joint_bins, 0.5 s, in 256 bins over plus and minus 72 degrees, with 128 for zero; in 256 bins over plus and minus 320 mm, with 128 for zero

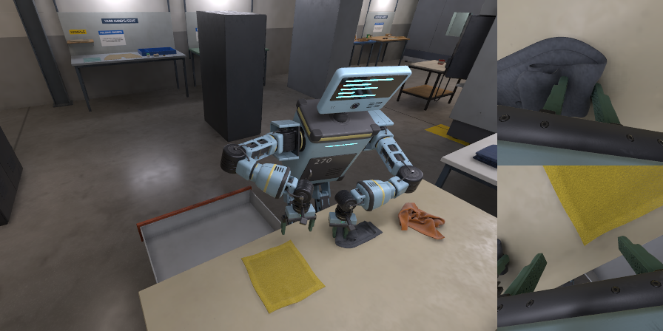R joints 127 64 -113 123 90 -78 61, 408 -303 934, 0 0 -100, -6 -100 0, 110. L joints 101 -2 -99 89 76 -86 70, 400 -74 838, 3 8 -100, -37 -92 -8, 37. Torso joints 439. Base. Camera 1110 -700 1756, -81 21 -54, 23 97 2

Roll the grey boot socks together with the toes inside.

128 128 128 128 128 128 128 255 128 129 128 130 127 128 130 29 128 128 128 128
